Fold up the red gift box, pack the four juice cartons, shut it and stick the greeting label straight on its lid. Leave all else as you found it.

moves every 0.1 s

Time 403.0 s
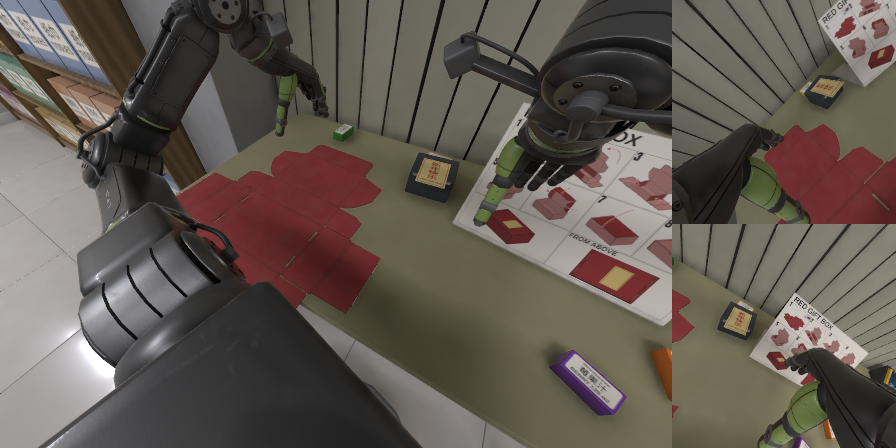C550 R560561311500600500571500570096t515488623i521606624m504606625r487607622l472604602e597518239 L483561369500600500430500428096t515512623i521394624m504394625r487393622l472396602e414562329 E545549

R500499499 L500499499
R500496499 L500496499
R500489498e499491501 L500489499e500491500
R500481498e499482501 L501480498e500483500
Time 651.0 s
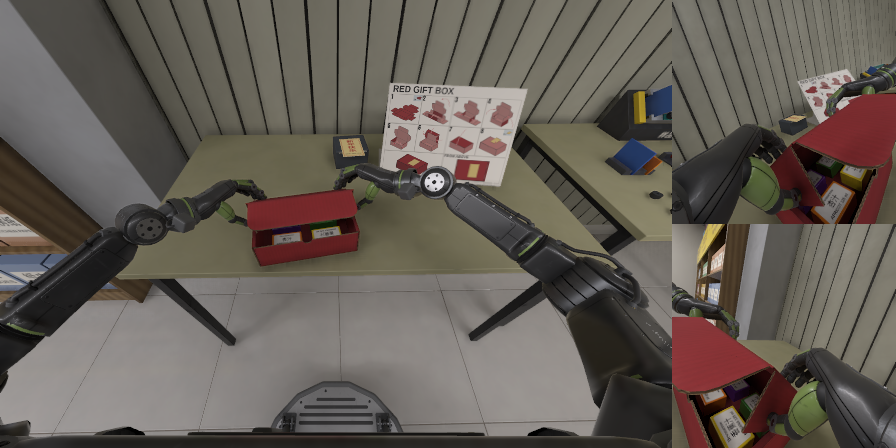C549 R508608363438578503445454570051t514513624i520579625m504580625r487580622l472582609e599590288 L450608352556578527476546415051t515486625i521420625m504421625r487420622l473418609e380591254 E500549

R506491501t503490501i500513500 Li499505501
R511481503t503489500i501510500
R516471504t501495500i501502500
R512462502500501498500t499499500
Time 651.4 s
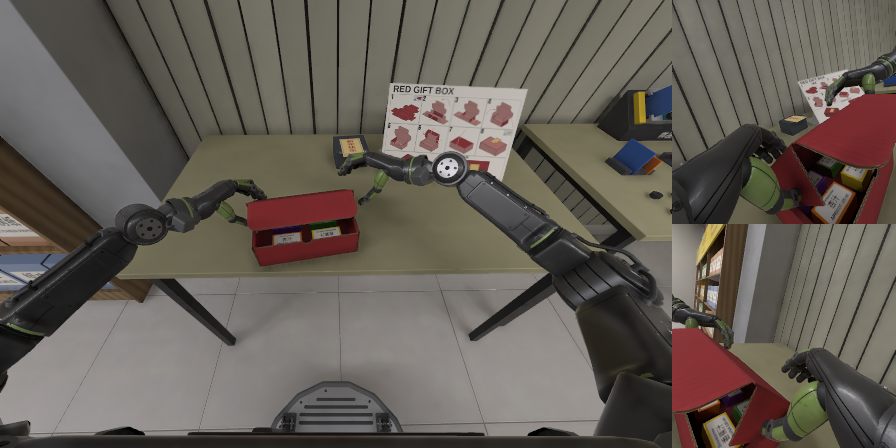C549 R513599365438578503446454570073t517502625i521591625m504589625r487589622l472592608e601586289 L450608352556578527476547415051t515486625i521421626m504421625r487420622l473418609e380591254 E500549

R500454497499503496500t498502500 Li498505499
R484456489499506492500i500499500
R467463480500508488500 Li499504499
R455475474499510485500 Lt502497500
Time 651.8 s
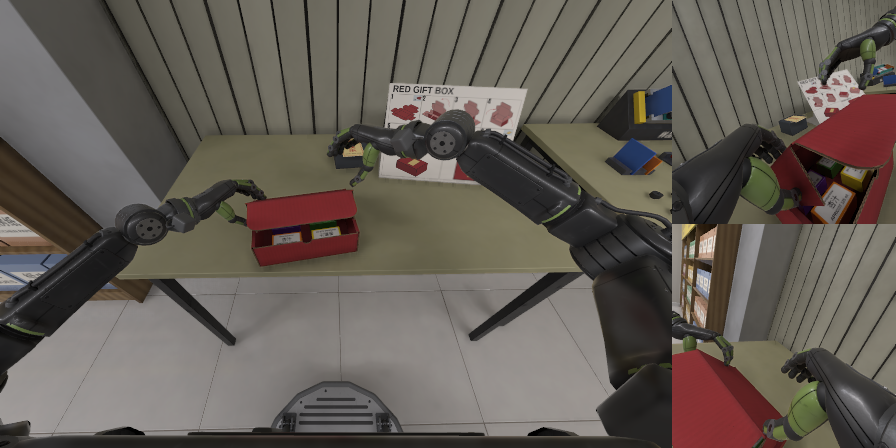C549 R504582359450586508446462575070t515504625i521590625m504589625r487590622l472592608e602572294 L450608352556578527476547415050t515486625i520421626m504421625r487420622l473418609e380591254 E500549

R448487472499512483500
R444495472500514482500
R443498472500515482500 Li499504499
R446500472500513483500
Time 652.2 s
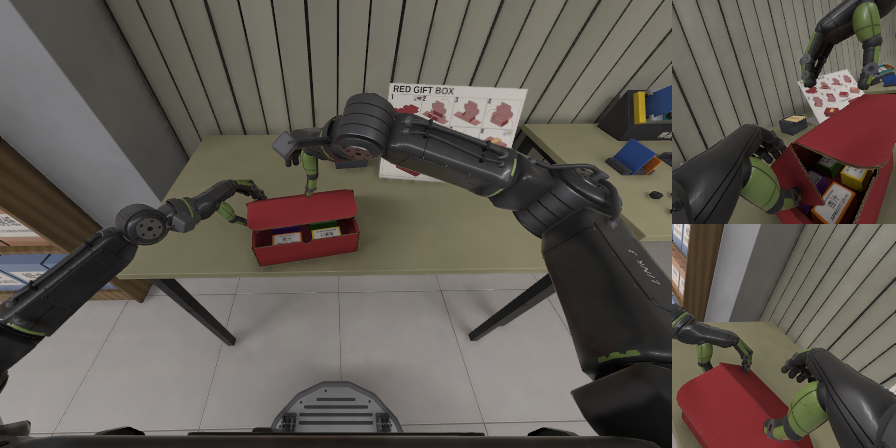C549 R480580348477596514455476586070t515504625i521590625m504589625r487590622l472592608e580561308 L450608352556578527476546415050t515486625i521421625m504421625r487420622l473418609e380591254 E500549

R454505475500511485500e433476515
R467510482500509489500 L499500500t502498499i500505499
R484515490500504494500 L497499501m500501500
R496516497500501498500 L493498506499501501500
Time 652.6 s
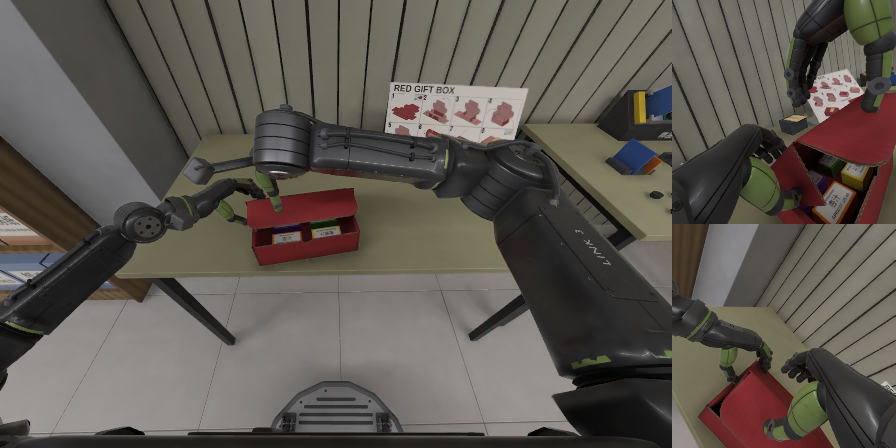C549 R469585342493598516461483590070t515504625i521590625m504589625r487590622l472592608e559554312 L449607353556578526475546415050t516486624i521421625m504421625r487420622l473418609e380591254 E500549

R501511499 L487497513499505502500t501497500i499504500
R501504499 L483499520498511503500t500497500m500499500
R501501499 L483502526498519505500t499500500i500499501m500499500
L487507530498523506500t498502501i501497501
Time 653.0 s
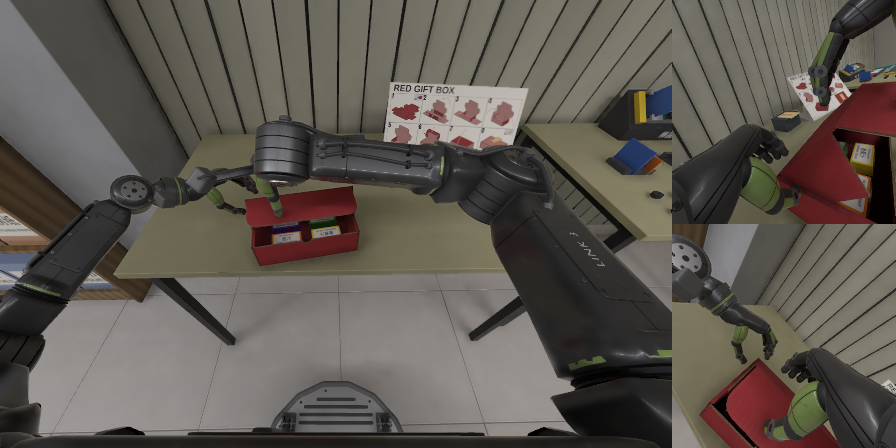C549 R468587341493598516461483590070t515504625i521590625m504589625r487590622l472592608e558556312 L442608362556582511455541421047t517484624i520424625m504421625r487420622l473418609e385592264 E500549

L492512531499520505500
L496518528499514504500i500498500
L500525523
L502528515500501501500i500499500
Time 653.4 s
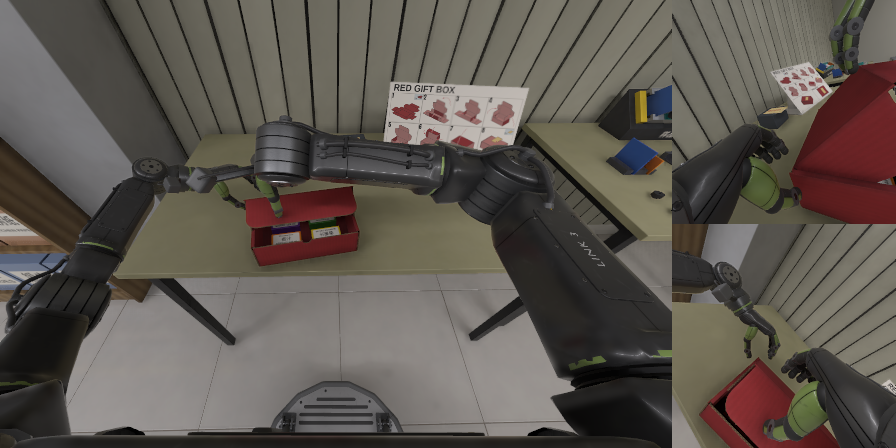C549 R468587341493599516461483590070t515504625i521590625m504589625r487590622l472592608e558556311 L440618373555584500441538429050t515486625i521421625m504421625r487420622l473418609e399592282 E500549

L503527504
L504519496
Rt500500499 L504510490
L503502488
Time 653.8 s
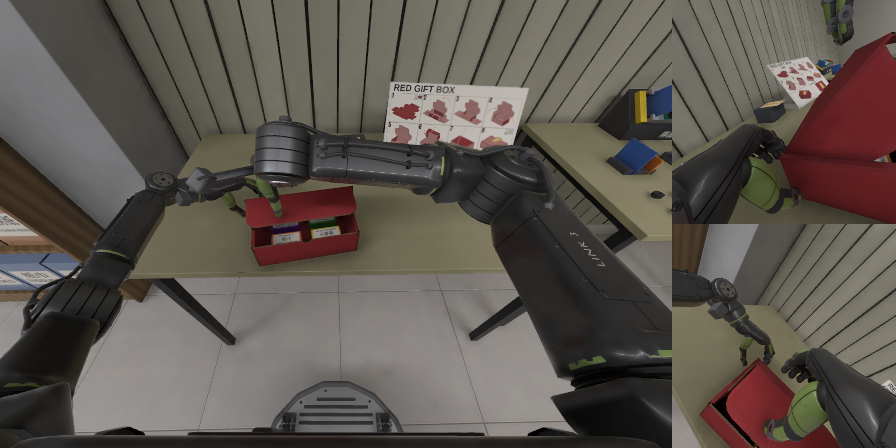C549 R468587341493598516461483590070t515504624i521590625m504589625r487590622l472592608e558556311 L442626371554584500441538429050t515486625i521421626m504421625r487420622l473418609e401595282 E500549

L502499490
L502498493e496498495
L502499496
Rt500500501
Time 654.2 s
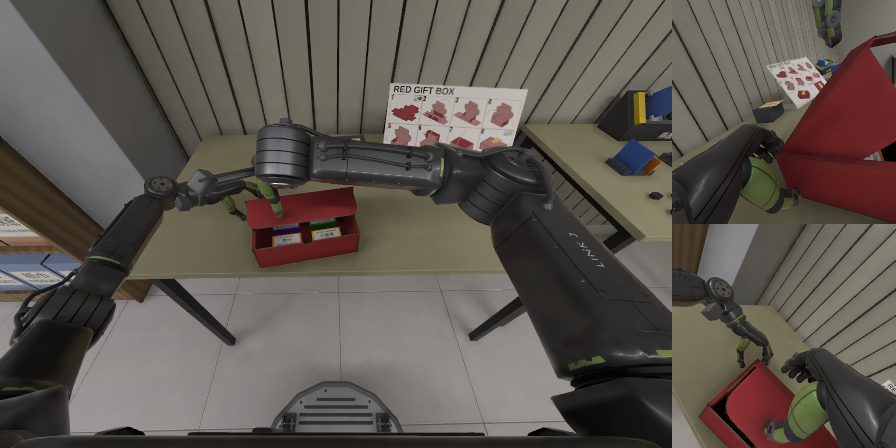C549 R468588341493599516461483590070t515504624i521590625m504589625r487590622l472592608e558556311 L442626369554584500441538429050t515486625i521420626m504421625r487420622l473418609e399596279 E500549

R501500499
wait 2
Li501501500
R502499499
hold
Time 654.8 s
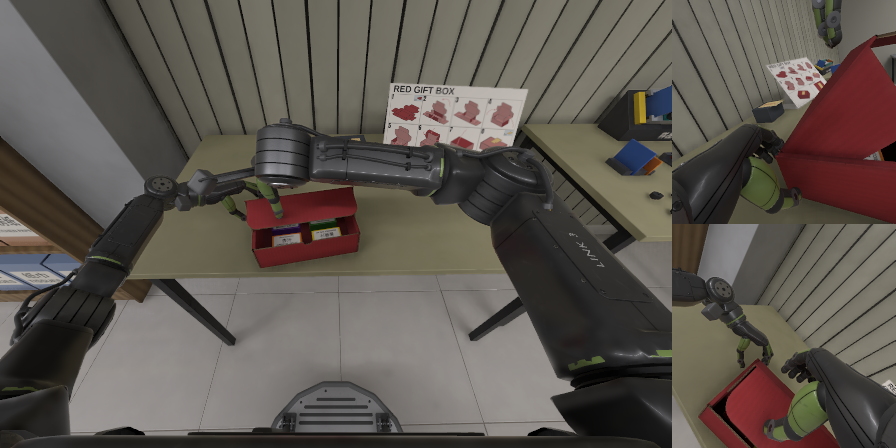C549 R468588341493599516461483590070t515504625i521590625m504589625r487590622l472592608e558556311 L442626369554584500441538429050t515486625i521420626m504421625r487420622l473418609e399596279 E500549

hold
hold
R500503499
R500508500
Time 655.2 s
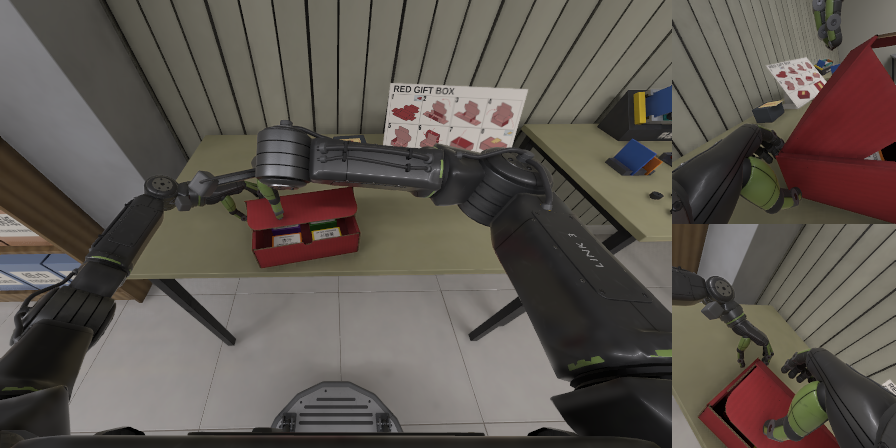C549 R468589341493599516461483590070t515504625i521590625m504589625r487590622l472592608e558557311 L442626369554584500441538429050t515486625i521421626m504421625r487420622l473418609e399596279 E500549

R499513502501499501500t500501500
R499517505 Li500501499
R499518507502500501500
R499516510t501502500
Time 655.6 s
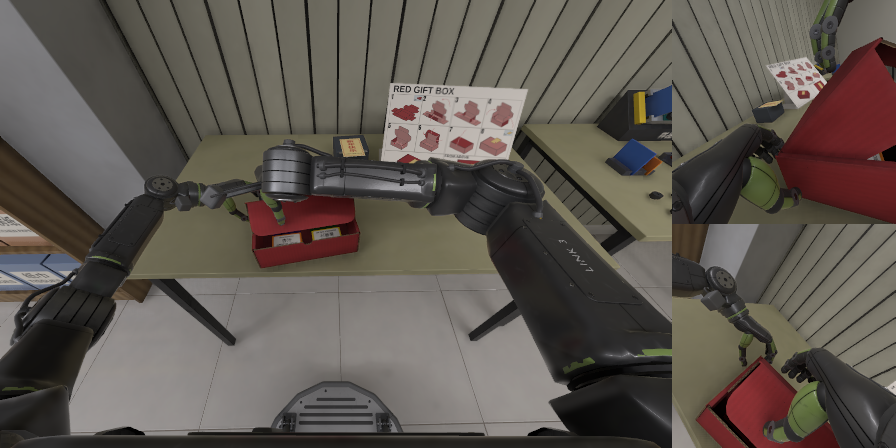C549 R467596344492598517460481590072t514502624i521590625m504589625r487590622l472592608e558561311 L442626369554584500441538429050t515486625i521421625m504421625r487420622l473418609e399596279 E500549

R498515513500500500500t501503500 Li500501500
R498515514
R498515513499500500500t501506500 Li500501501
R499516510500500500500
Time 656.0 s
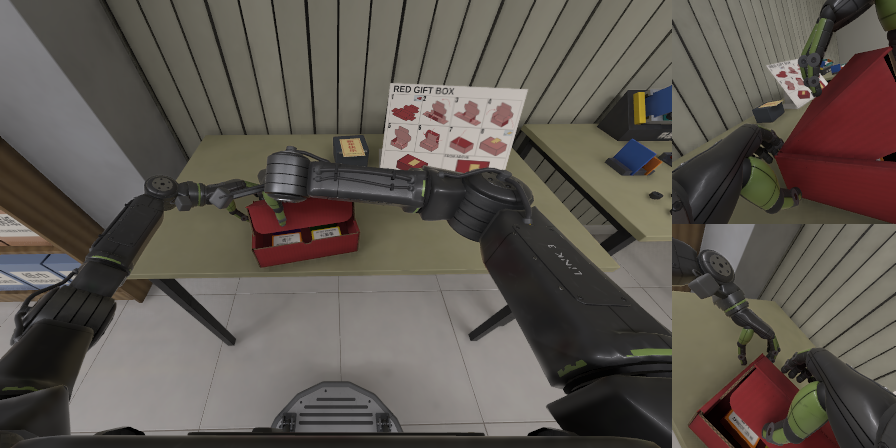C549 R466603350493599515460483590074t515501624i521590625m504589625r487590622l472592608e557564311 L442626369554584500441538429050t515486625i521420625m504421625r487420622l473418609e399596280 E500549

R500517504502500501500t501508501
R501518497505500502500e504512498
R504518491507500503500t501508501e508511498
R505515488508500504500e509514497
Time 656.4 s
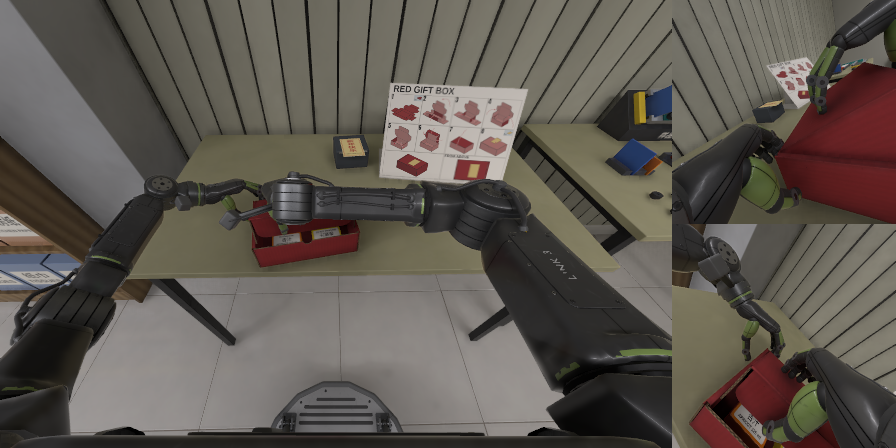C549 R467610348490597522460476589072t516503624i521591625m504590625r487590622l472592608e558569310 L442626369554584500441538429050t515486625i520420626m504421625r487420622l473418609e399596280 E500549

R504510488506500503500t500508500 Li501502500
R503506488504500502500
R502503492t500505500i499497500m500499500r500497500l500497501
Rt500505500i499494501m500496500 Li500499500
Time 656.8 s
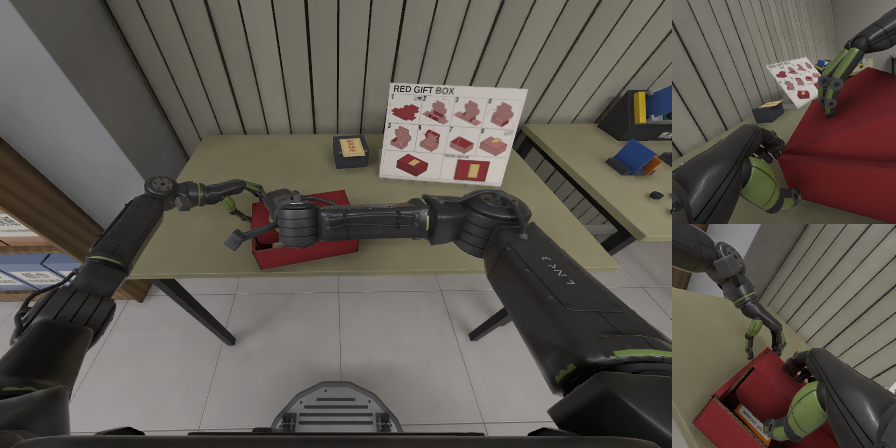C549 R467612345487595527461470587073t515505624i521594625m504594625r487588622l472590609e561573309 L442626369554584500441538429050t515486625i521422626m504421625r487420622l473418609e399596279 E500549

Rt501506500i500492501l500497501
Rm500495500
Rt501505500i500494500m500496500
R502500498497500499500t500502500i500499500m500499500r500499500
R502499497495500498500t500499500i500502500m500502500r500501500l500502499
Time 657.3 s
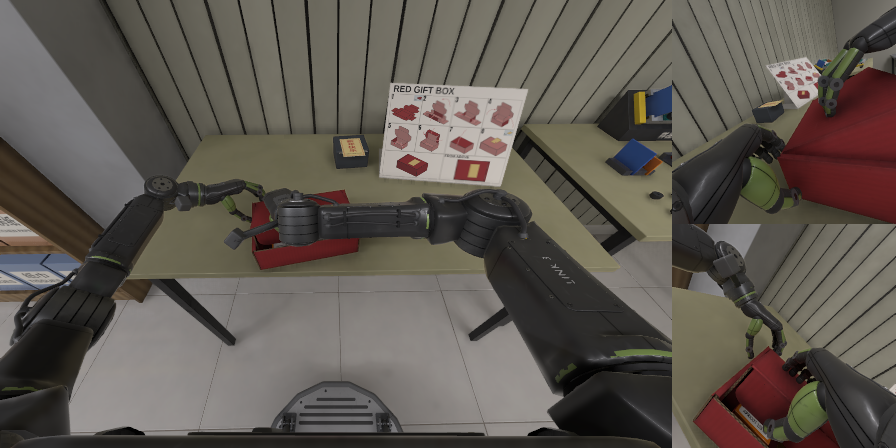C549 R467612344488596525461472588076t515504624i521595625m504594625r487588622l472588609e561572309 L442626369554584500441538429050t515486625i521421626m504421625r487420622l473418609e399596279 E500549

R502498496492499496500t500497500i500503500m500503500r500504500l500504499
R503498496490499495500t499497500i500504500m500504500r500505500l500505498
R503499496490499495500t499485498i500510498m500514498r500516500l500513494
R503501496491499496500t498485497i500511498m501514498r501516499
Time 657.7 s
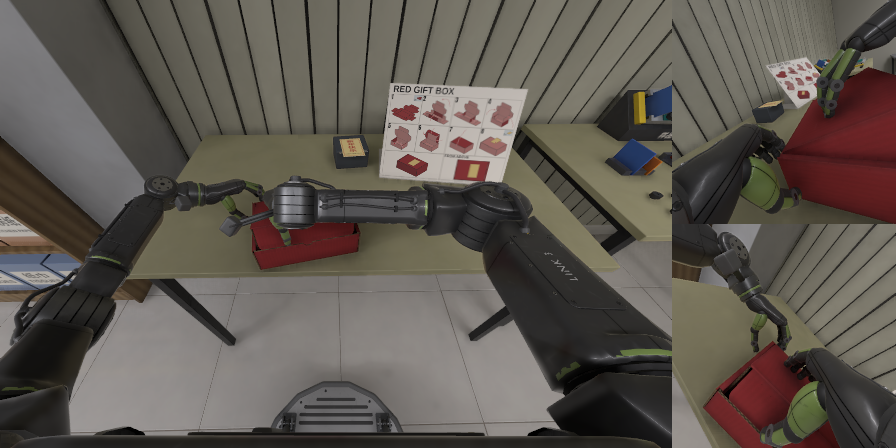C549 R468612343493599513458485590096t515492623i521605623m504606624r487600622l472598605e559570310 L442626369554584500441538429050t515486625i521421626m504421625r487420622l473418609e399596280 E500549

R503502496492499496500t499489498i500510497m501513498r501514498l500509496
R502503496492500496500t500498500m500504500r500505499 L500498499
R502503496492500496500t500502501m500499500r499500500l500502499 L497493499
R502505495492500497500m500497501 L492486499500499500500
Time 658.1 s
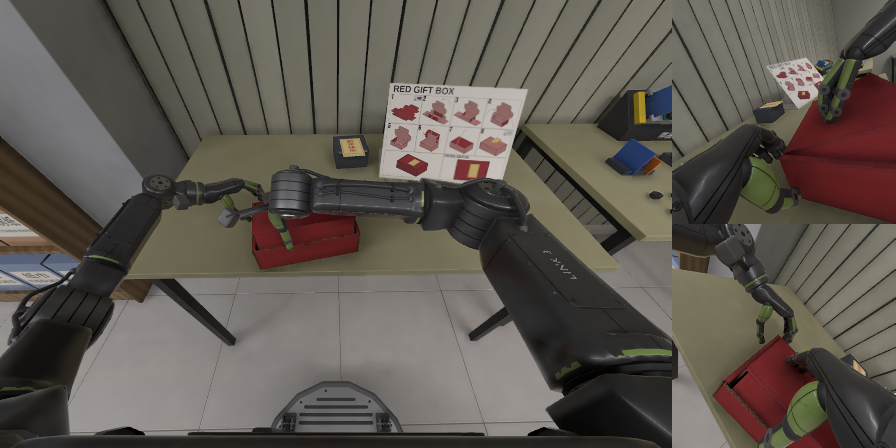C549 R469613341498600503458496590096t515487622i521612622m504614623r487608621l472604603e558568310 L441624369554584500441538429050t515486625i521421626m504421625r487420622l473418609e399596279 E500549

R502504495493500497500m500496501r500498501 L487478499500498500500
R503504494493500496500i500501500m500495502 L484471496500498500500
R503503495493500497500i501500500m500494502 L482465485
R502503497494500497500i500499500e494495501 L482463475500499500500
